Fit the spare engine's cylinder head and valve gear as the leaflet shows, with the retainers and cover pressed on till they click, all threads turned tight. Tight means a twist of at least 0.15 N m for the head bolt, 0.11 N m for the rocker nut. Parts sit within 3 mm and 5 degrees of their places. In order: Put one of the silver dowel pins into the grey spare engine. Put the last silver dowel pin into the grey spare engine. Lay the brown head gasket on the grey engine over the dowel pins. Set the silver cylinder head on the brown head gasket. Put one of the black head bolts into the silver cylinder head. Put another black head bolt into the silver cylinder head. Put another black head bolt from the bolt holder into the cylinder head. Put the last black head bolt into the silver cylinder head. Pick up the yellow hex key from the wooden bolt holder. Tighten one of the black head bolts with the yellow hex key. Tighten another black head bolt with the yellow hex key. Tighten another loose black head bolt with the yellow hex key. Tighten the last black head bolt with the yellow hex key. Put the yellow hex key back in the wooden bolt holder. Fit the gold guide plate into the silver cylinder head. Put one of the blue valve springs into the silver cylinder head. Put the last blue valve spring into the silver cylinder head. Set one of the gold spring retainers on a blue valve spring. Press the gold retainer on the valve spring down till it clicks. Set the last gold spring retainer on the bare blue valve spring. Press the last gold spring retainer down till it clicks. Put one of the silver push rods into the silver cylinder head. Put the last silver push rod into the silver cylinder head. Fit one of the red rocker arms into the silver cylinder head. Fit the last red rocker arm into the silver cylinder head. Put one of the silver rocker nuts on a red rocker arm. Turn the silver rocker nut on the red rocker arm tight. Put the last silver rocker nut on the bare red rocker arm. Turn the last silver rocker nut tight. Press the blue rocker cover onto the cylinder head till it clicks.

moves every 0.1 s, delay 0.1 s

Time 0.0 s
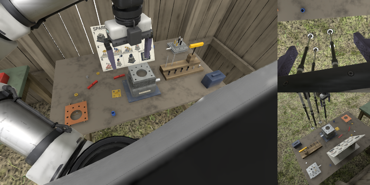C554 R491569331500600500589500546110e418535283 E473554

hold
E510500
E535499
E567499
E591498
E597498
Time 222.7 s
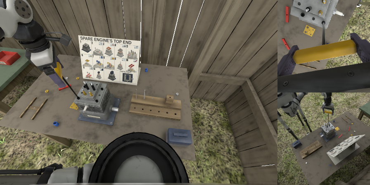C553 R422588332501600500560499420099e415541243 E500554

R500500500500483500500
hold
hold
hold
R500502500
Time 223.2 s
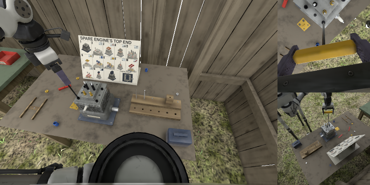C553 R422588332501600500571499430099e414542243 E500554

R500505500
R500508500
R500509500500504500500
R499506500500524500500
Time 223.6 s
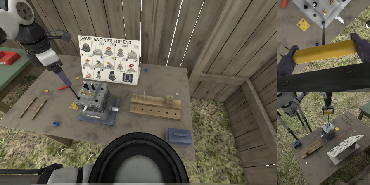C553 R422591332501600500571500429099e414543243 E500554

R499503500500548500500
R499502500500562500500
R500502499501565500500
R500502499501565500500e498507500
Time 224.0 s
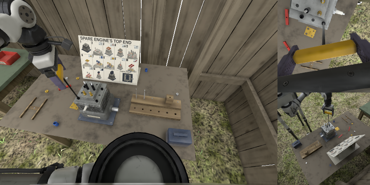C553 R422591333500600500515500401099e411550244 E500554

R500502499500565500500
R500502500500565500500e501497500
R499502500500566500500
R499502499500566500500e501497499
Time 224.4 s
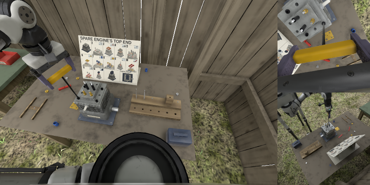C553 R422591333500600500441500419099e411551244 E500554

R499502499500565500500e500500500
R500502499500565500500e501497499
R500502499500565500500e500499501
R500502499499565500500e499502502
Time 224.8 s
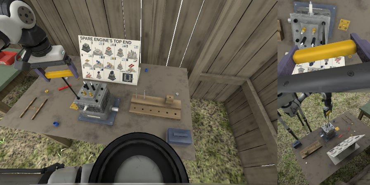C553 R422591333500600501400500496099e411550244 E500554

R499502500499565500500e500499501
R499502499499565500500
R499502499500565500500e500500500
R500502499500565500500e500500500
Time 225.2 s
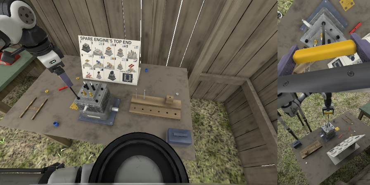C553 R422592333501600501443500582099e411551244 E500554

R500502499500565500500e500500501
R500502500500565501500e501498501
R499502500500565500500
R499502499500565500500e501496500
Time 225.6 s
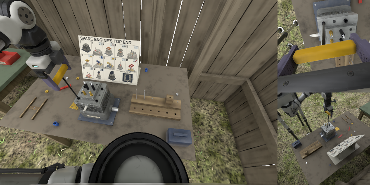C553 R422592333501600501517499599099e411551244 E500554

R499502499500565500500
R500502499500565501500e498506502
R500502500500561501500
R499502500499540500500
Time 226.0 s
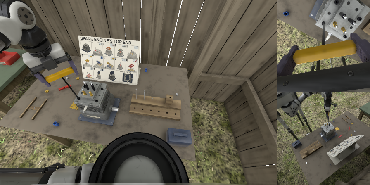C553 R422592333501600501587499548099e411553244 E500554

R499502500499517500500
hold
hold
hold
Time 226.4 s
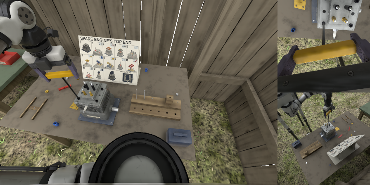C553 R422592333501600500599499514099e410555245 E500554

R499494499
R500488499499496501500
R500488499499475501500
R501494500499453501500
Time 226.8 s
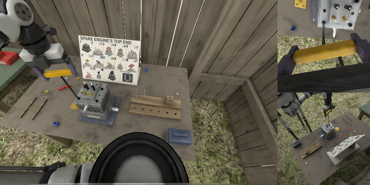C553 R422589332500600500597500526099e411553245 E500554

R500499500500439500500e506480494
R500500501500436500500
R500500500500435500500
R500500500500435500500
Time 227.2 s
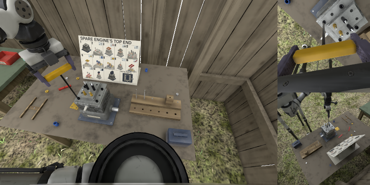C553 R422589332500600500553500585099e413547244 E500554

R500500500500436500500e505488497
R500500500500436500500e504492499
R500500500500436500500e501499500
R500499500499436500500e501498500
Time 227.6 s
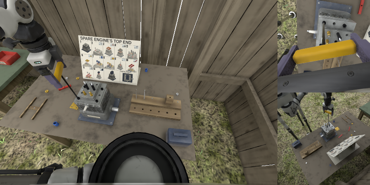C553 R422588332500600500458500591099e415540242 E500554

R500500500500436499500e498504501
R500500500500435500500e500499500
R500500500500435500500e499503500
R500499500499436500500e502496500
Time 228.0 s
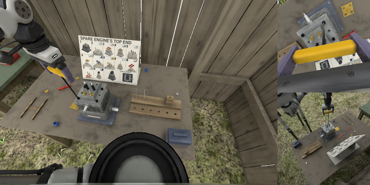C553 R422589332500600500403500524099e415541242 E500554

R500500500499436500500e499502501
R500500500499436500500e500500500
R500501500500435500500e498504500
R500500500500435500500e501498500
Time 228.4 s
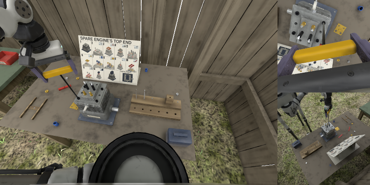C553 R422589332501600500420500441099e415541243 E500554

R500499500499435500500e500500500
R500500500499436500500e501498500
R500500500499436500500e499502501
R500500500499436500500e501498500
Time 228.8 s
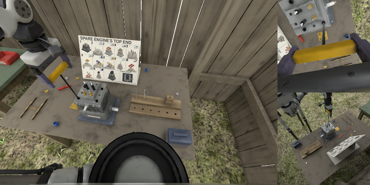C553 R421589332500600500495500400099e415541242 E500554

R500500500499436500500e500500500
R500500500499439500500e500500500
R500500500500460500500
R500500500500483500500
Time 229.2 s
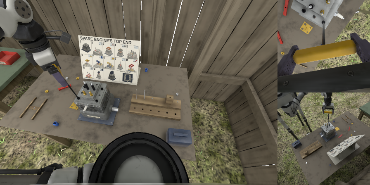C553 R422589332501600500566499425099e415541242 E500554

hold
hold
R500503500
R500505500e498505500
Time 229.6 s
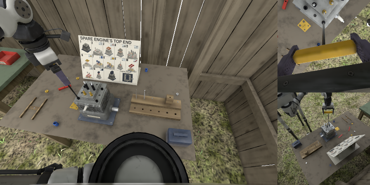C553 R422589332501600500568499427099e415540242 E500554

R500508500e497507500
R500509500500504500500
R500506500500524500500
R500503500500546500500
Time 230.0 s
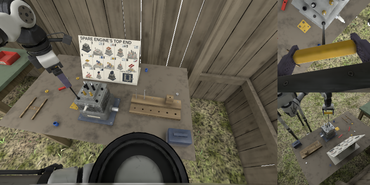C553 R422592332501600500560500420099e414544243 E500554

R500502500500560500500
R500502499501563500500
R500502499501563500500e496514501
R499502499500563500500e498506500
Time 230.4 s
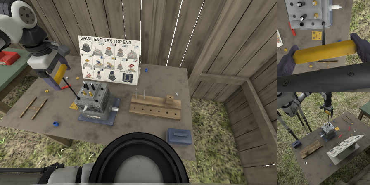C553 R422592332500600500481500402099e411550244 E500554

R499502500500564500500e499504501
R499502500500564500500e501497500
R500502499500564500500
R500502499500563500500e501496499
